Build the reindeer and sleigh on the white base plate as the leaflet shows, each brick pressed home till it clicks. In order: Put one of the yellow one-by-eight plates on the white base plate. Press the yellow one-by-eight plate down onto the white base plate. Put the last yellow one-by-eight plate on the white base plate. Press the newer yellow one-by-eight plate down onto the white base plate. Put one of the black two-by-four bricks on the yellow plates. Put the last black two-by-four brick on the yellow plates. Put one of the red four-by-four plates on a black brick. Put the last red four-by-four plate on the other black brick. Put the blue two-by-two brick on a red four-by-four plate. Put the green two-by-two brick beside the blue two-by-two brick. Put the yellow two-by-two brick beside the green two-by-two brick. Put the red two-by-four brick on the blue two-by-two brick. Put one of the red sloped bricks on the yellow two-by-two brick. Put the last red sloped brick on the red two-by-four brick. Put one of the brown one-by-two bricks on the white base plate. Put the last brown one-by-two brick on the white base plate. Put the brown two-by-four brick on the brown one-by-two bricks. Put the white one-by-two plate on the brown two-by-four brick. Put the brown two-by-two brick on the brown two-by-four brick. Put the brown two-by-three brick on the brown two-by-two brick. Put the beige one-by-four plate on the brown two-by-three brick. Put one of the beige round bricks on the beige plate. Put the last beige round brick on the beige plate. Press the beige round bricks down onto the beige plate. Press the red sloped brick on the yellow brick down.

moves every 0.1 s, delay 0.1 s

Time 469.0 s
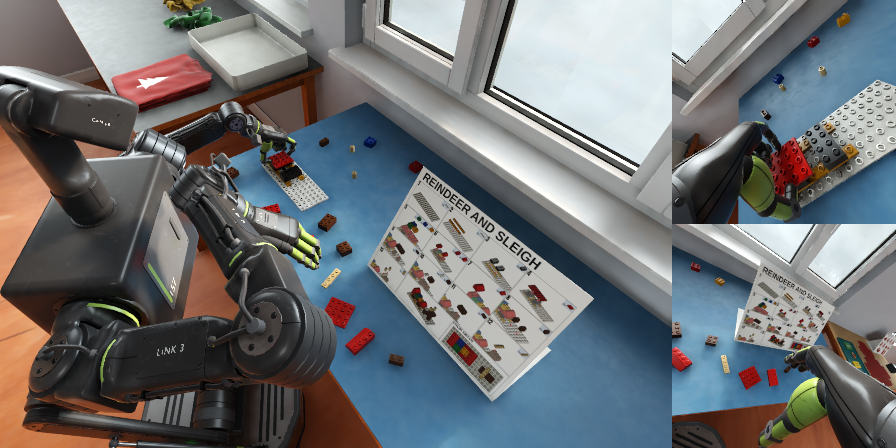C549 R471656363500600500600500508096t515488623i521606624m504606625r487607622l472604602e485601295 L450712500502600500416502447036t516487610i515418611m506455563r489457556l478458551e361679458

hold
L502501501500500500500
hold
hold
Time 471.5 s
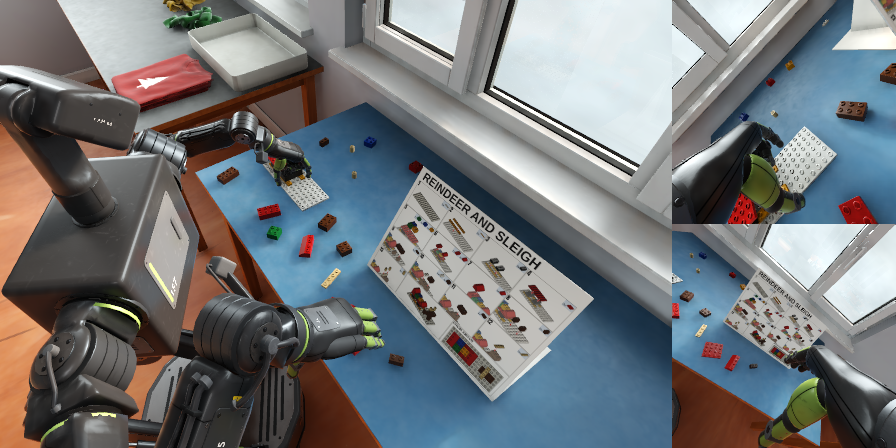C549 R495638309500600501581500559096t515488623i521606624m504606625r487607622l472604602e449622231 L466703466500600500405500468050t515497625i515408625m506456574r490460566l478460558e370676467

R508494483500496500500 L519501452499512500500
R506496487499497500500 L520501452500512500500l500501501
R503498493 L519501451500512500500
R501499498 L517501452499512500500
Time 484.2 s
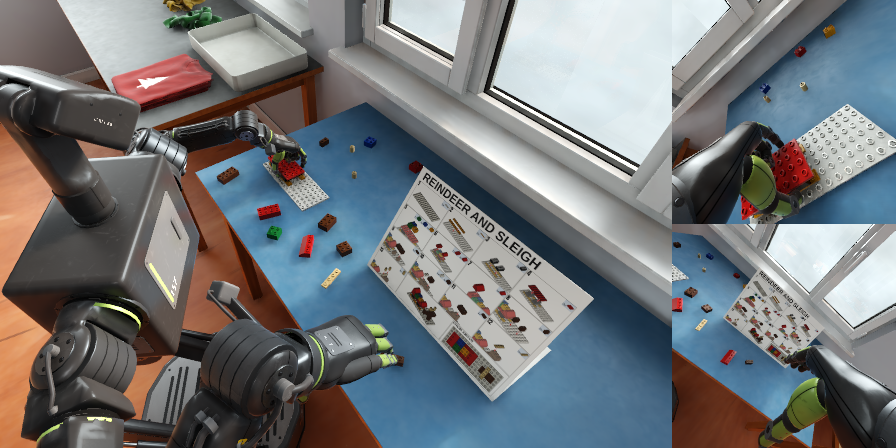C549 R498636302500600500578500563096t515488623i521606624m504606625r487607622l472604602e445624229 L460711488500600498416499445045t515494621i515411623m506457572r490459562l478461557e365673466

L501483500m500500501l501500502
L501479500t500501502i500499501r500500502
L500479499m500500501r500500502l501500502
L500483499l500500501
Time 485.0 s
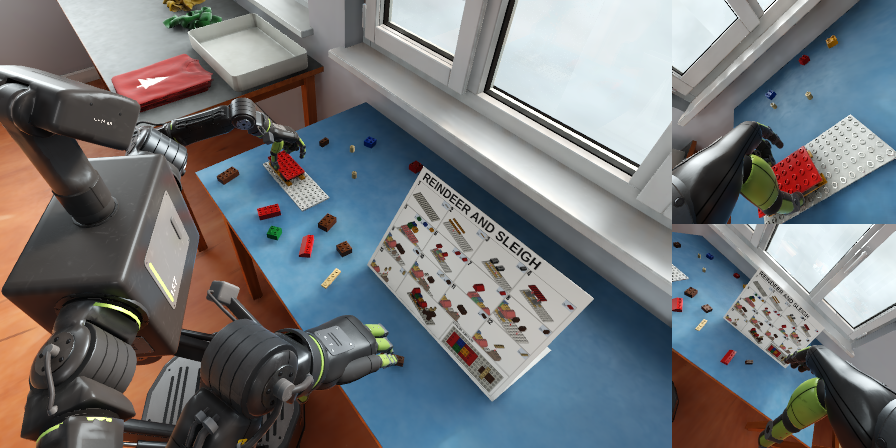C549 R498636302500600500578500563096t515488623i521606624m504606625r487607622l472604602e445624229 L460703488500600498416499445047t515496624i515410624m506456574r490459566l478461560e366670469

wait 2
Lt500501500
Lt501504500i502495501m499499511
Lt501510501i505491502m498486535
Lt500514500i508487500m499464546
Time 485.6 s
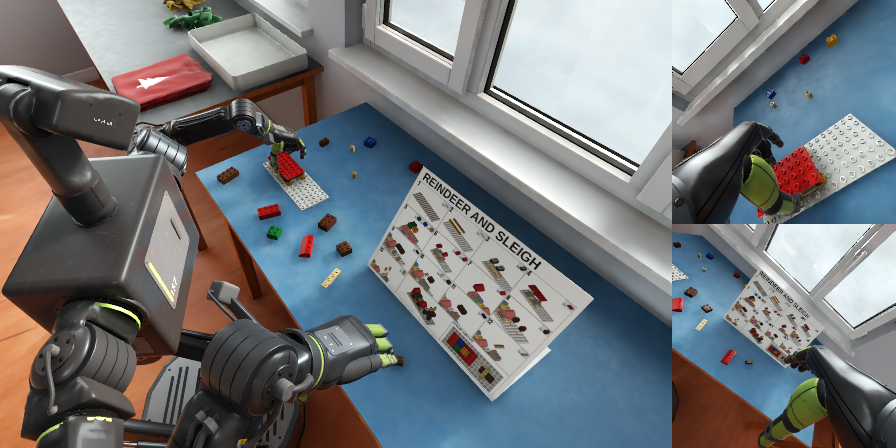C549 R498636302500600500578500563096t515488623i521606624m504606625r487607622l472604602e445624229 L460703488500600498416499445052t515498624i516407625m506456582r490459566l478461560e365670469

Lt500511499i506493500m501443535
Lt500506499i504494499m502453515
hold
Lm500491499
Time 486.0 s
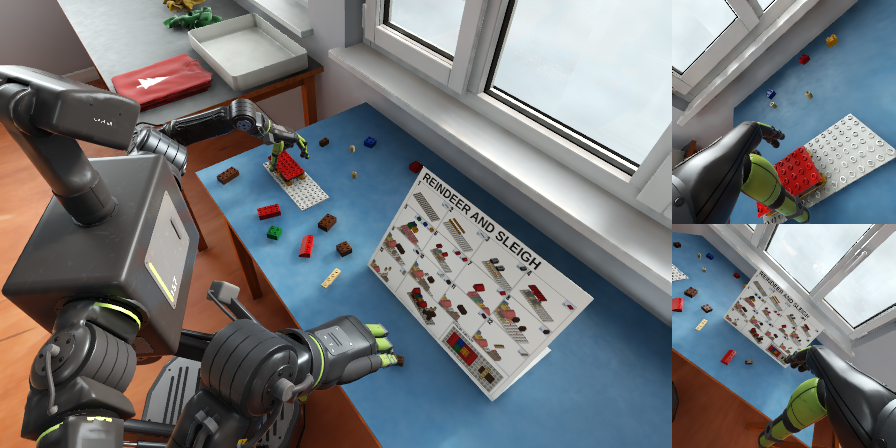C549 R498636302500600500578500563096t515488623i521606624m504606625r487607622l472604602e445624229 L460703488500600498416499445096t515512623i523395624m506399626r490459566l478461560e365670469

hold
Le502505498
Lm500499500e505515494
L500500501e508522490
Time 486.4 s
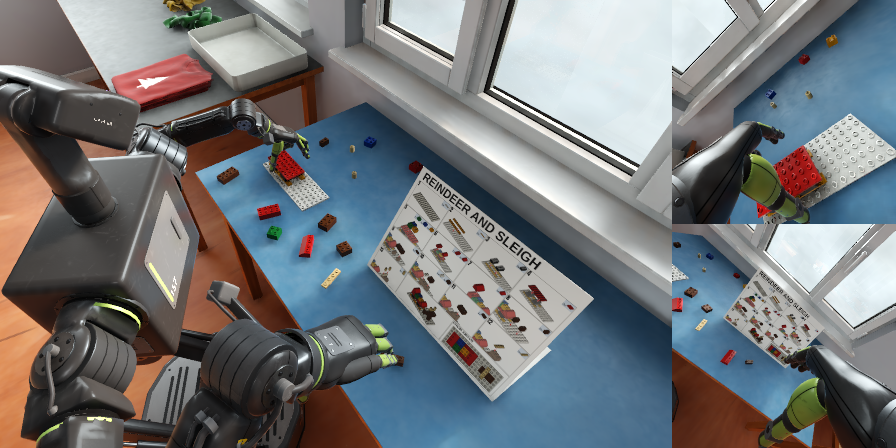C549 R498636302500600500578500563096t515488623i521606624m504606625r487607622l472604602e445624229 L460703488500600498416499445096t515512623i524394624m506394625r490459566l478461560e366671468

Le510524488
Le512524488
L503497501t500486501i500509501m500510500e513519492
L507493504t500484501i500512501m500512500e514507502
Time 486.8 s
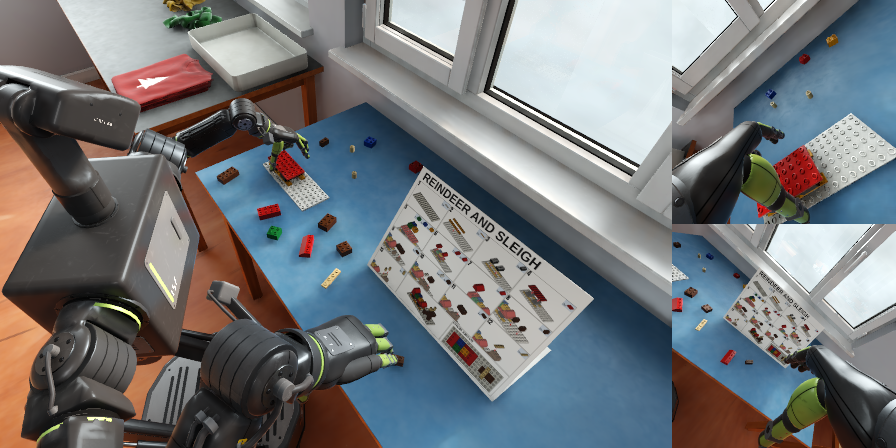C549 R498636302500600500578500563096t515488623i521606624m504606625r487607622l472604602e445624229 L460703488500600498416499445096t515511623i524395624m506394625r490459566l478461560e370681463

L514491508501499501500t500486500i500513500m500512500
L522494513501497501500t500488500i500511500m500512500
L530497518500496500500t499486500i500512500m500512500
L536498523500494499500t500491500i500512500m500512500
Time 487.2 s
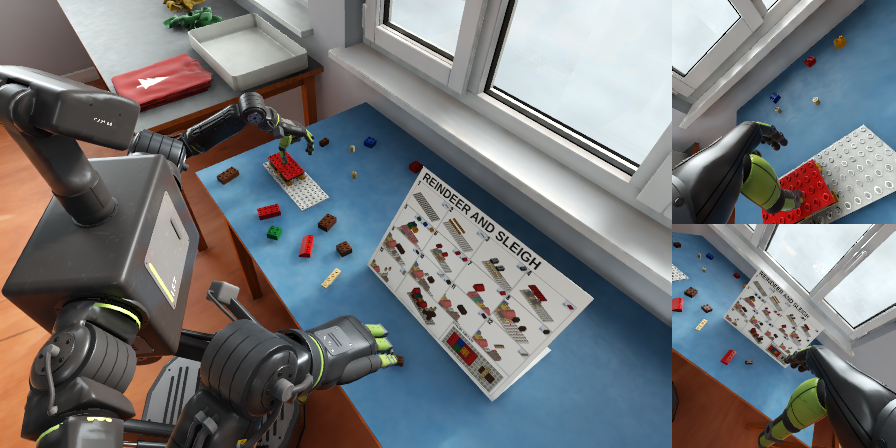C549 R498636302500600500578500563096t515488623i521606624m504606625r487607622l472604602e445624229 L467700492499600498418498443065t515491624i524412625m506411625r490459566l478461560e377681467

L540499525501493499500t500495500i500505500m500510500
L542500525501493500500t500497500i500505500m500505500
L543500526500493499500t500499500i500501500m501500500
L542499526501492499500t500493499i500505499m500503499r500500499l500500499
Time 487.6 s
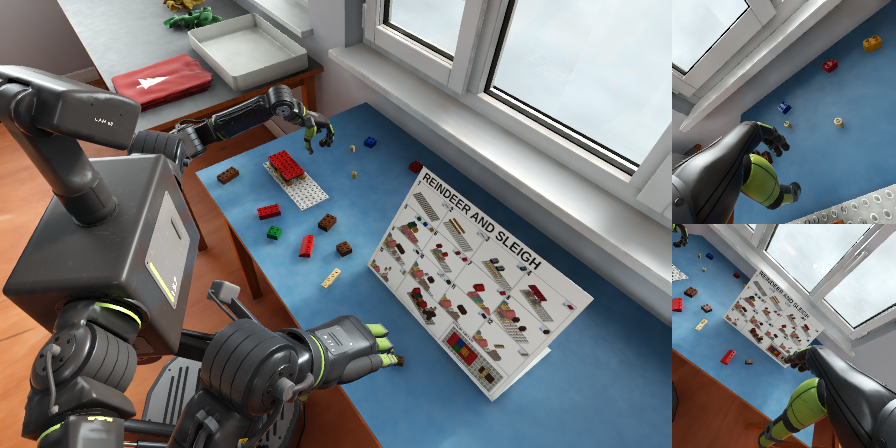C549 R498636302500600500578500563096t515488623i521606624m504606625r487607622l472604602e445624229 L485701503499600498424498435047t515483624i524422625m506422625r490459566l478461560e392675477

L542500526501492499500t500499500i500501500m500502500r500500501l501500500
L542500527501492499500t500493499i500504500m500505499r500500499l501500499
L541500527501492499500t500503500i500500501m500500501r500500501l500500501
L539499525501492499500m500499500
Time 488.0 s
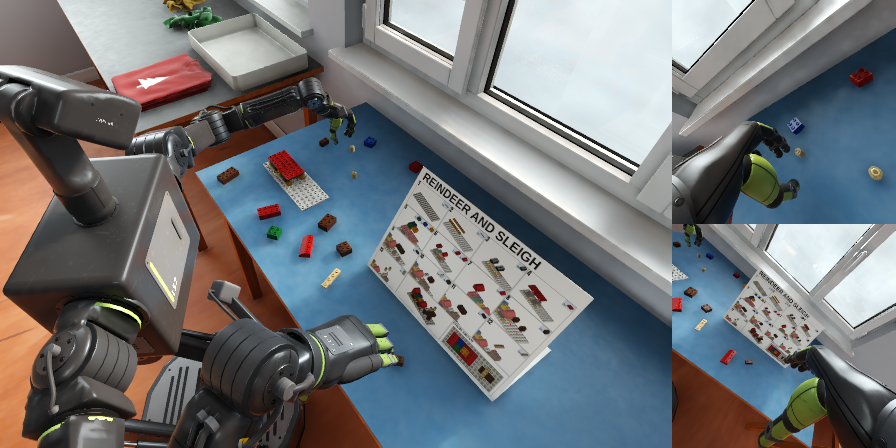C549 R498636302500600500578500563096t515488623i521606624m504606625r487607622l472604602e445624229 L503701515499600499432498427038t515478624i523425625m506425625r490460565l479461559e410667482

L537500522501494499500t500504501
L533501519501495499500
L529501516501496499500
L524502513501497499500
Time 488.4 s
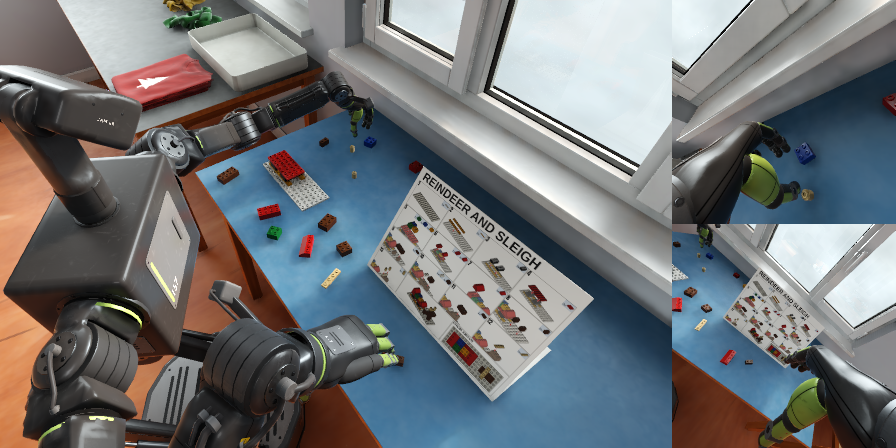C549 R498636302500600500578500563096t515488623i521606624m504606625r487607622l472604602e445624229 L518702525499600499439499421044t515483624i524424626m506424625r490460566l478461560e431667478

L519505510501498499500
L512508505
L506508501
L502504500
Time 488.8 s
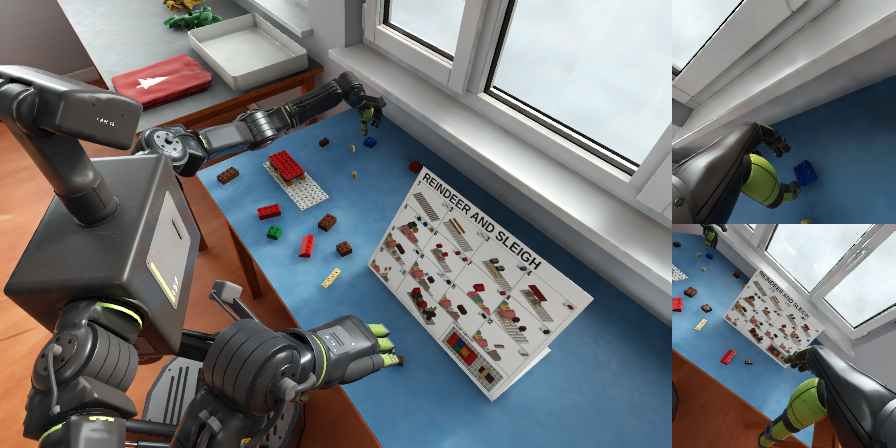C549 R499636302500600500578500563096t515488623i521606624m504606625r487607622l472604602e445624229 L525705529499600499441499419044t515483625i524424626m506424625r490460566l478461560e443664474

hold
hold
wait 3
L498498499
hold
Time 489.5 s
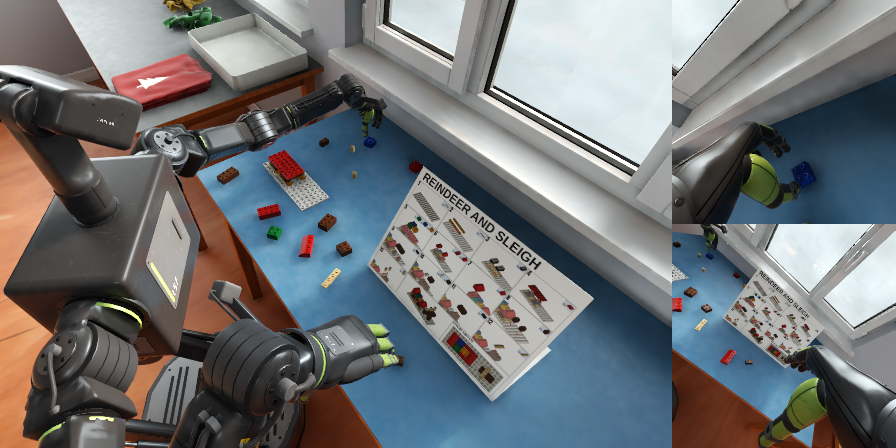C549 R498636302500600500578500563096t515488623i521606624m504606625r487607622l472604602e445624229 L525705529500600500441500419044t515483625i524424626m506424625r490460566l478461560e444664473

hold
hold
L499505498
L499512496
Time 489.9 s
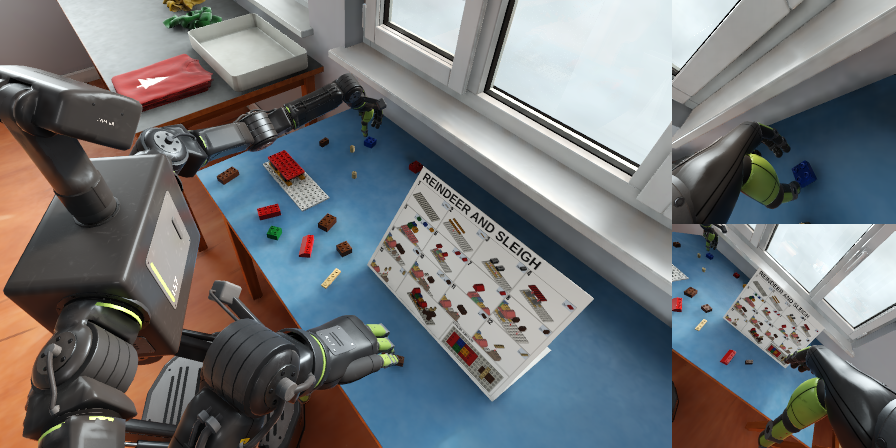C549 R498636302500600500578500563096t515488623i521606624m504606625r487607622l472604602e445624229 L525705529500600500441500419044t515483625i524424626m506424625r490460566l478461560e444664473

L499517496
L499516498500501500500
L498514499500501500500
L499510499t500494500i500507500m500505501
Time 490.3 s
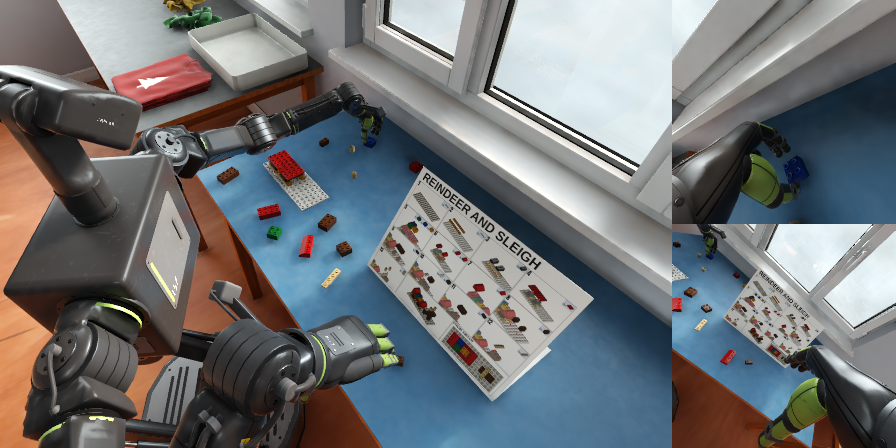C549 R498636302500600500578500563096t515488623i521606624m504606625r487607622l472604602e445624229 L525712528499600500440499420044t515483625i524424626m506424625r490460566l478461560e443667472

L499505499
Lt500494500i500507500m500505500
L499499499t500495500i500507500m500506500
L500500499t500495500i500507500m500506500
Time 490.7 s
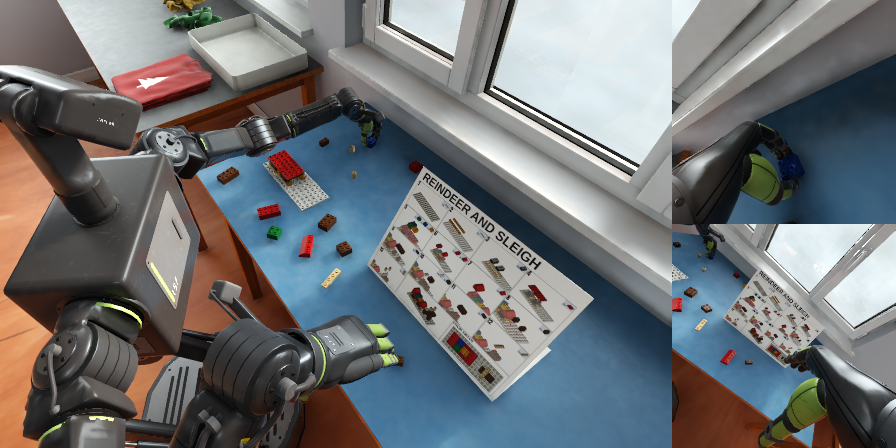C549 R498636302500600500578500563096t515488623i521606624m504606625r487607622l472604602e445624229 L525715528500600500440500420032t515477625i524431626m506428626r490460566l478461560e443668472

Lt500501500i500502499m500506500
Lt500494499i500506499m500502499l501500499
L499496499t502483496i499510497m500506497r500500498l501499498
L498491500t503473492i498513496m500509496r500500497l501500497
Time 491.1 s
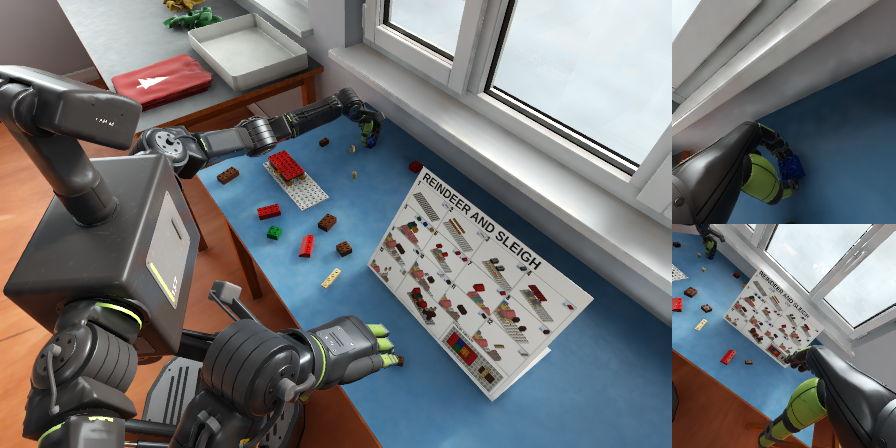C549 R498636302500600500578500563096t515488623i521606624m504606625r487607622l472604602e445624229 L525716528500600500440500420029t515477625i524434626m506433626r490460566l479461560e443668471

L499485500t503471490i498514495m499511495r500500497l501500497
L499483499i498515495m499512495r500500497
L499483499r500500497l500500497
L499484500t503473491i497516495r500500497
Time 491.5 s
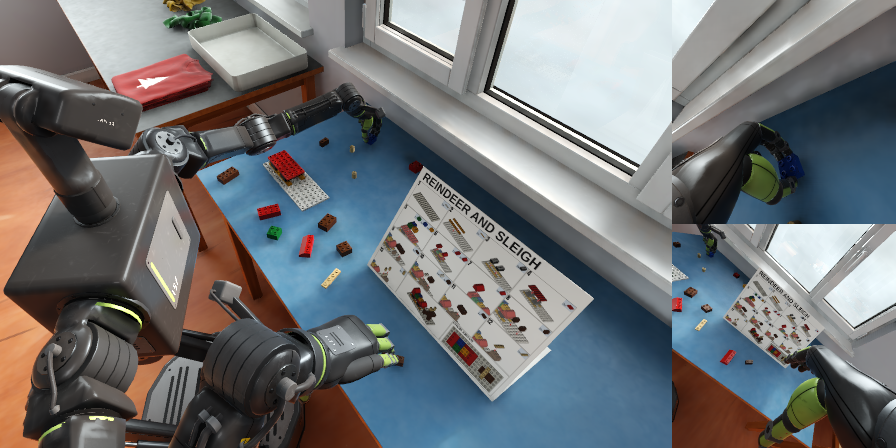C549 R498636302500600500578500563096t515488623i521606624m504606625r487607622l472604602e445624229 L525711528500600500440500420026t515475624i525435626m506433625r490460563l479461556e443667472

L499489500r500500497l500500498
Lr500499497l500499498
hold
hold
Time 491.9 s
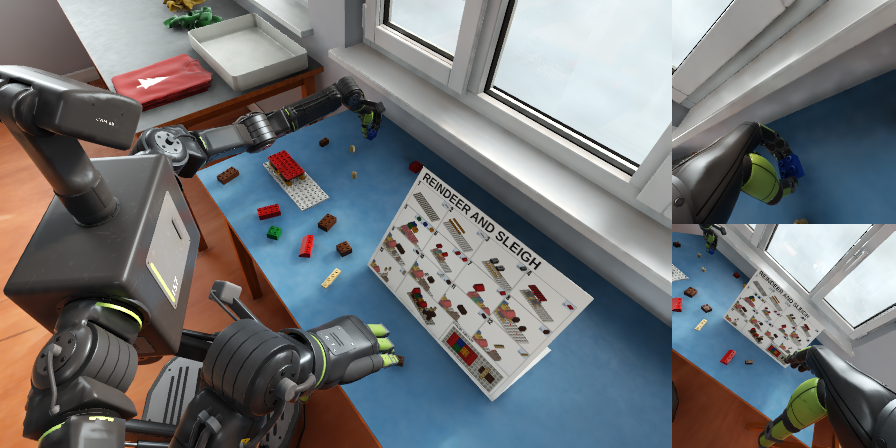C549 R498636302500600500578500563096t515488623i521606624m504606625r487607622l472604602e445624229 L525707528500600500440500420026t515475624i524435626m506434625r490459559l479460553e443665473

Lt504473491r499499498l500499498 B502496500
B509486501
B518473501
Lr500498499l500499500 B524463501
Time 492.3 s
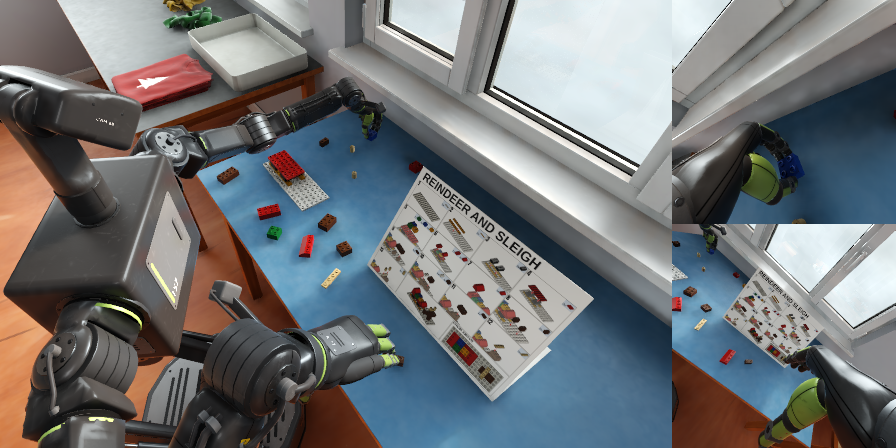C549 R499635301500600499578500563096t515488623i521606624m504606625r487607622l472604602e447624227 L526707527500600499440499420026t515475624i524434626m506434625r490458557l478459551e444666471

B526460501
B523464502
B517474501
R495496506 B508488500
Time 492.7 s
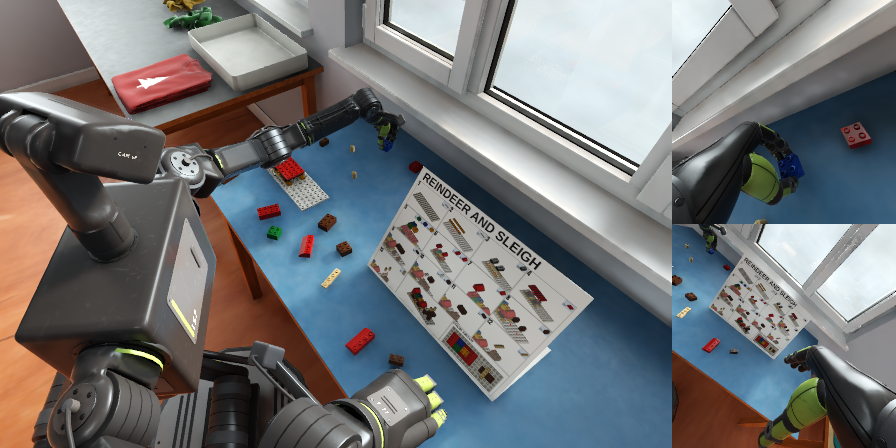C549 R513636283499600501578500563096t515488623i521606624m504606625r487607622l472604602e459624212 L538706510499600500440500420026t515475624i524434626m506434625r490457556l478458551e455666456

hold
hold
hold
hold
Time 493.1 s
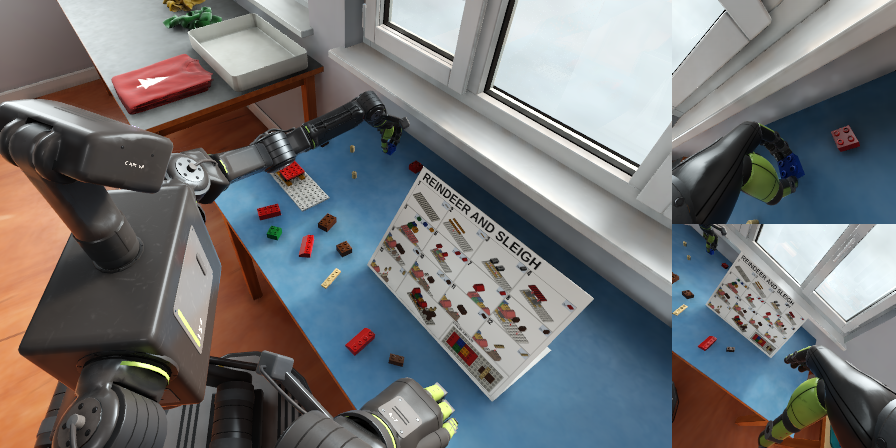C549 R513635283500600500577500563096t515488623i521606624m504606625r487607622l472604602e461623209 L539707509500600500441500420026t515475624i524434626m506434625r490457556l478458551e457666453

hold
hold
hold
hold
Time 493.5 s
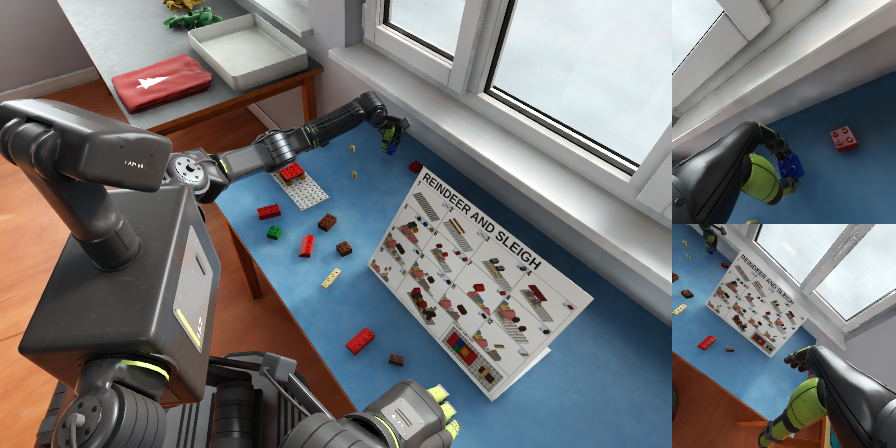C549 R514636282500600500578500563096t515488623i521606624m504606625r487607622l472604602e461624209 L540707508500600500440500420026t515475624i524434626m506434625r490457556l478458551e458666453

L493494499
L487489498500501500500
L477489497500502500500
L468493496500503499500
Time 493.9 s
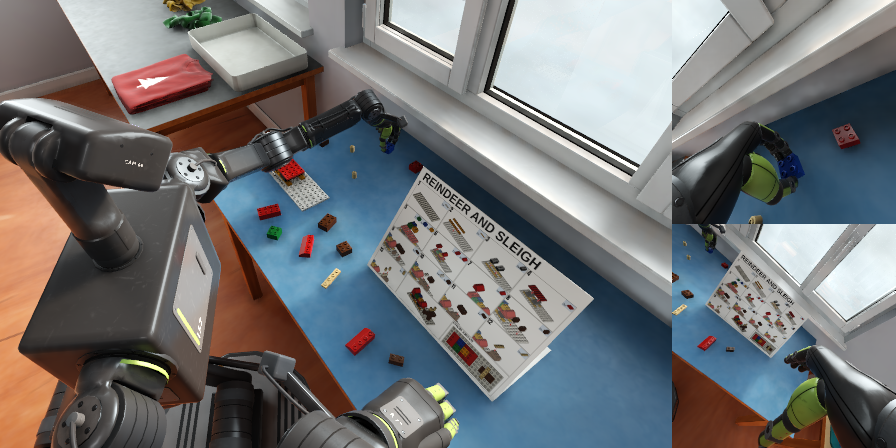C549 R514636282500600500578500563096t515488623i521606624m504606625r487607622l472604602e461624209 L537705508500600500440500420026t515475624i524434626m506434625r490457556l478458551e454666454

R499499499 L461495496500504499500
L456495495499505500500
L454495494499506500500e448504507
L452496494499506499500e452512499
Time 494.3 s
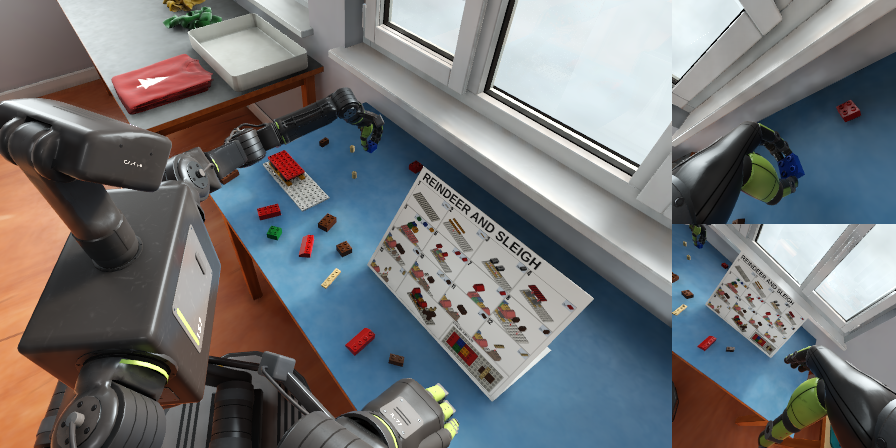C549 R514636282500600500578500563096t515488623i521606624m504606625r487607622l472604602e461624209 L521703507501600500436500423026t515475624i524434626m506434625r490457556l478458551e434667461

L450497494499506499500e453513495
L450496495500506500500
L450496495500506500500
L450496496499506500500
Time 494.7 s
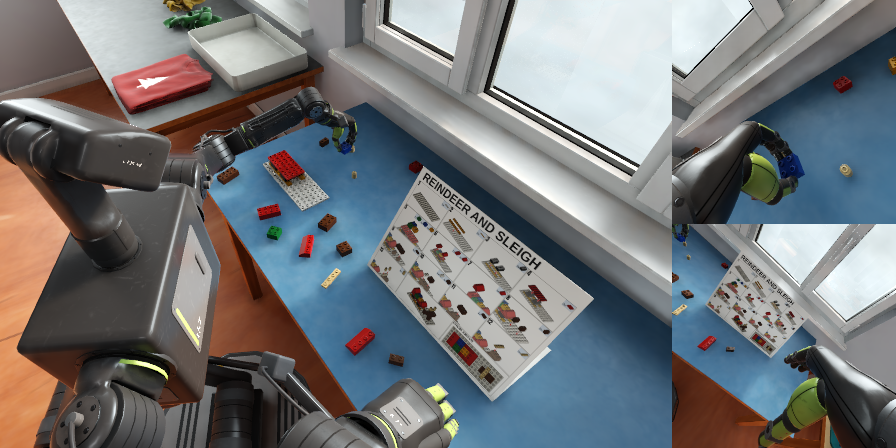C549 R514636282500600500578500563096t515488623i521606624m504606625r487607622l472604602e461624209 L500702504502600500429501429026t515475624i524434626m506434625r490457556l478458551e413672459

L450497496499505500500
L452497496500505500500
L455498496500505501500
L459498496499505501500
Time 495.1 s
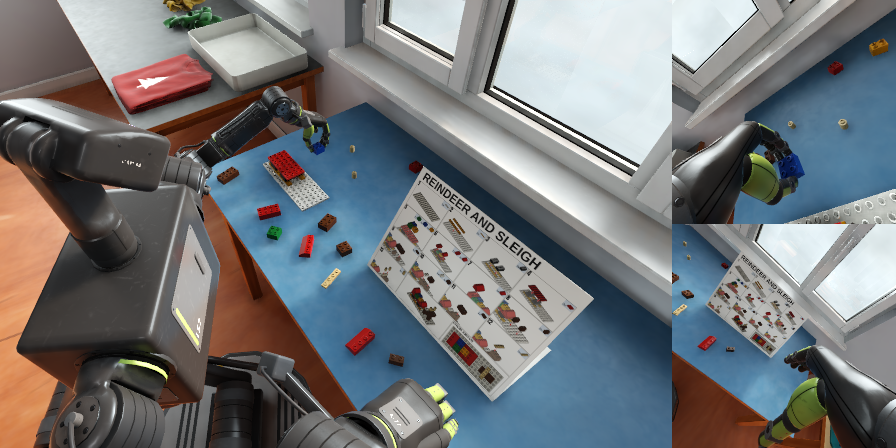C549 R514636282500600500578500563096t515488623i521606624m504606625r487607622l472604602e461624209 L479700502504600499424502435026t515475624i524434626m506434625r490457556l478458551e398679451

L464499497499504500500t503473491m500511496
L469500497500503500500
L475502497
L480504498499501500500
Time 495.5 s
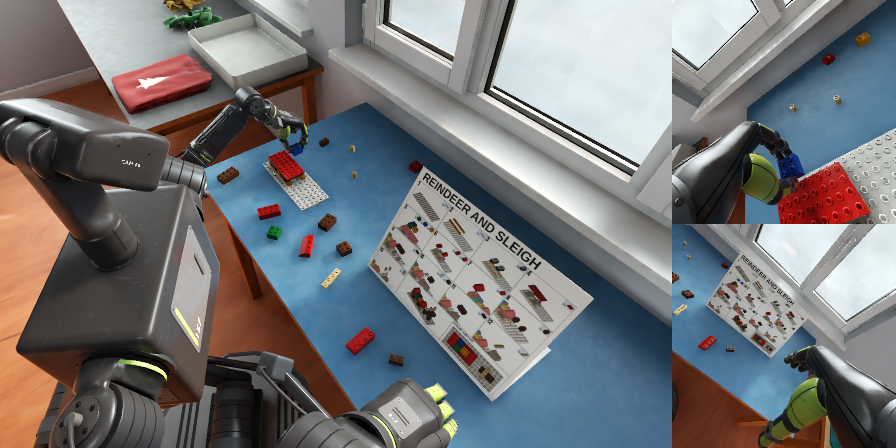C549 R514636282500600500578500563096t515488623i521606624m504606625r487607622l472604602e461624209 L463700501504600499420502440026t515475624i524434626m506434625r490457556l478458551e389682444

L488506499499501500500
L494507500
L499505500
hold
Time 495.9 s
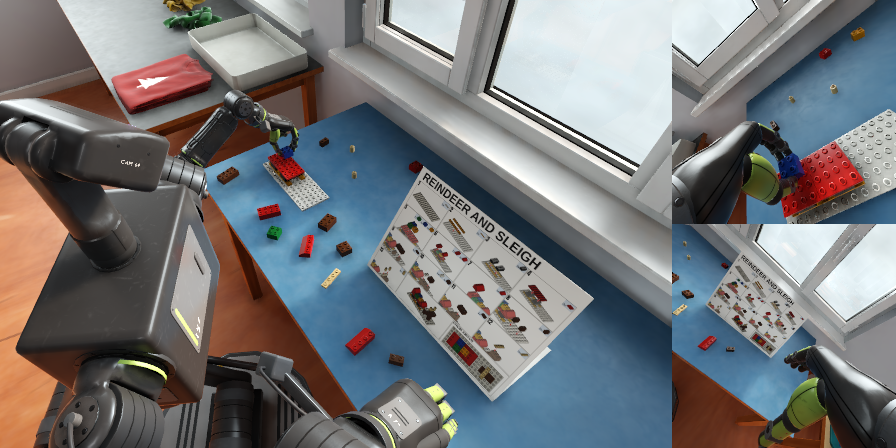C549 R514636282500600500578500563096t515488623i521606624m504606625r487607622l472604602e461624209 L456702501504600498419502441026t515475624i524434626m507434625r490457556l478458551e385684441

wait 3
L501499499
L502499499
hold
hold
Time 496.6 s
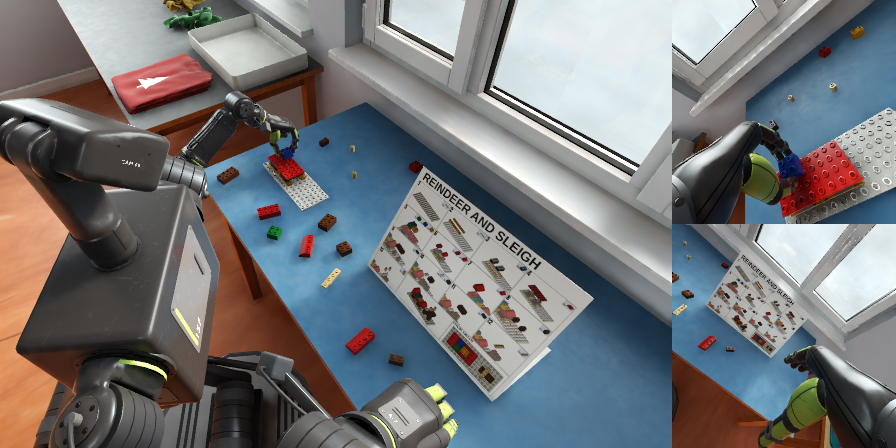C549 R514636282500600500578500563096t515488623i521606624m504606625r487607622l472604602e461624209 L457703500504600498419502441026t515475624i524434626m507434625r490457556l478458551e385684440

hold
L501501499
L501503498500501501500
L501503498
L501503499
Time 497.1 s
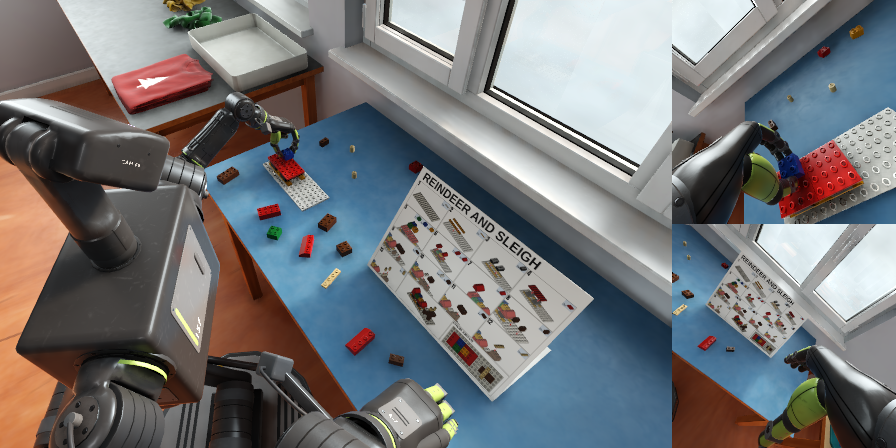C549 R514636282500600500578500563096t515488623i521606624m504606625r487607622l472604602e461624209 L457704500503600498419501442026t515475624i524434626m507434625r490457556l478458551e386684440

L500503500
L500503500
L500504500
L500505500
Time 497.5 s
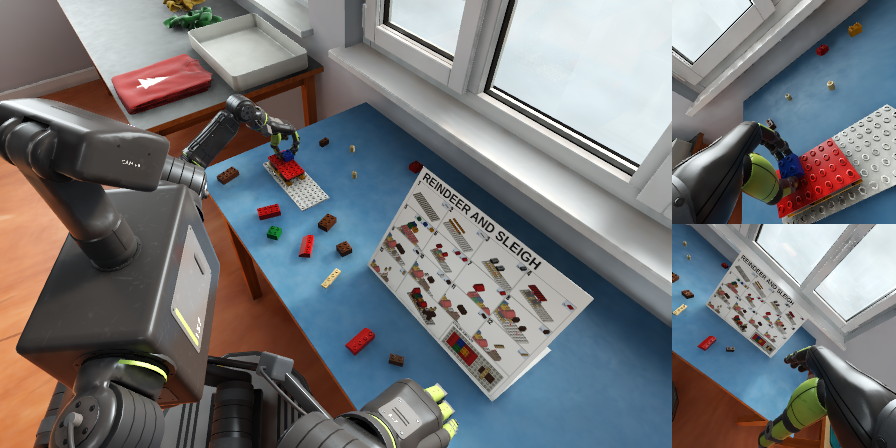C549 R514636282500600500578500563096t515488623i521606624m504606625r487607622l472604602e461624209 L457705500503600498419501442026t515475624i524434626m507434625r490457556l478458551e385685440

L500507500
L500509500
L500510501
L500509501
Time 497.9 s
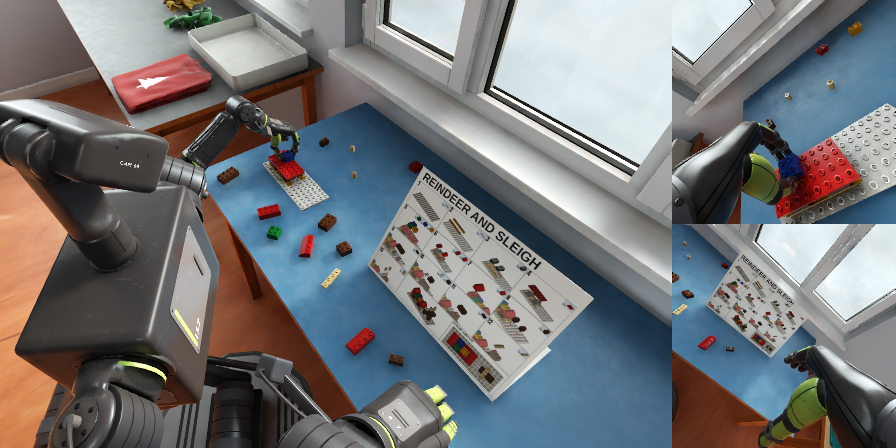C549 R514636282500600500578500563096t515488623i521606624m504606625r487607622l472604602e461624209 L457706500503600498419502442026t515475624i524434626m507434625r490457556l478458551e385685439

L500509501
hold
hold
L500504500
L500500499t502479494i498512497m499508498
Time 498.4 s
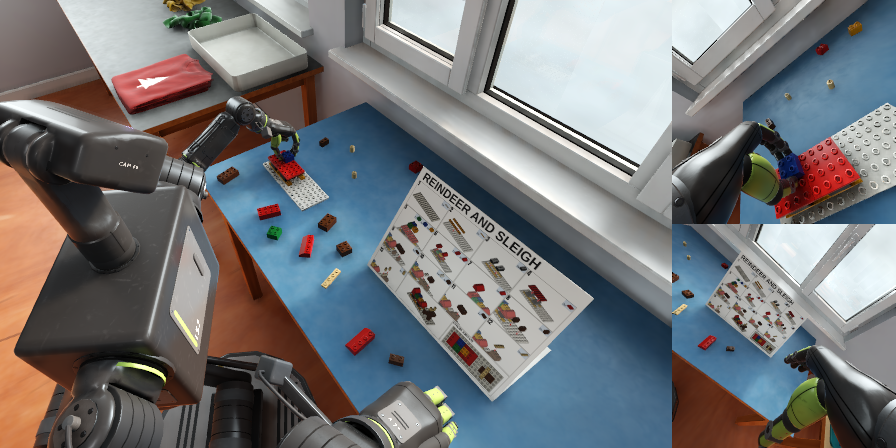C549 R514636281500600500578500563096t515488623i521606624m504606625r487607622l472604602e461624209 L457707500503600499419502442026t515475624i524435626m507434625r490457556l478458551e386685439

L501499499t501493499i499504499m500503499
Lt500501500i500499500m500499500
Lt500503500i500497500m500497500
Lt500505500i500495500m500495500
